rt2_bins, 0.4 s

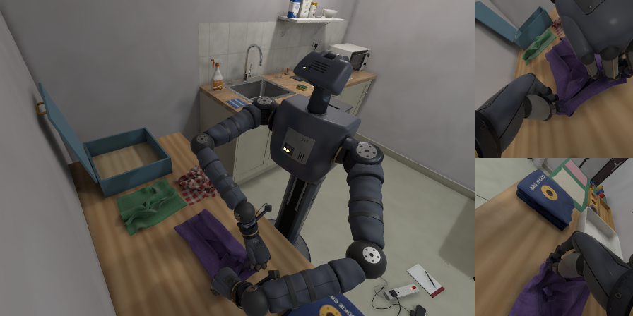R 435 132 875, -1 -4 -100, 14 99 -4, 0, tips 13 40 125, 21 51 126, 9 53 126, -12 47 121, -28 48 109. L 581 119 875, -1 -10 -99, 8 99 -10, 0, tips 16 -38 125, 22 -51 126, 3 -46 124, -13 -47 122, -28 -49 109. Base. Camera 831 328 1690, -58 -52 -62, -71 69 9

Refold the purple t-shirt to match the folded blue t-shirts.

0 128 128 129 129 128 128 255 128 128 128 128 128 128 128 128 128 128 128 128 128 128 128 128 127 129 128 128 128 255 128 128 128 128 128 128 128 128 128 128 128 128 128 128 128 128 128 128
